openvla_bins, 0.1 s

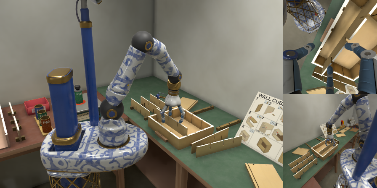R 169 137 1461, -3 93 38, 85 -17 49, 91, tips 0 -53 147, 46 27 147, -47 27 147. Base. Camera 838, -1 -92 -40

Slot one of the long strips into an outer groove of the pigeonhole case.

128 134 130 128 128 128 163 128 128 128 128 128 128 128 128 128 128 128 128
